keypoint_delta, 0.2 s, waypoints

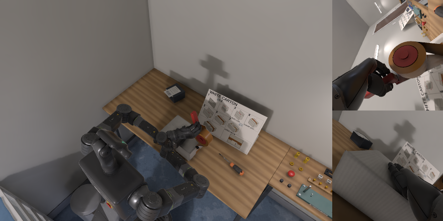R 46 1424 866, 24 91 35, 52 -43 74, 29, tips 53 104 74, 27 143 97, 5 154 102, -17 145 97, -40 123 85. L 147 1173 810, 68 1 73, -69 34 64, 16, tips 13 -29 124, 23 -60 125, 4 -61 123, -13 -60 121, -28 -60 109. Base. Camera 2273, -3 78 62, 100 3 0

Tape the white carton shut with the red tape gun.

R502505501504496504489511482t501500501i499497503m499494507r500497503l500500500 L492492512512497489490503509t497471489i498509497m500503499r501506498l500502499 B500500500
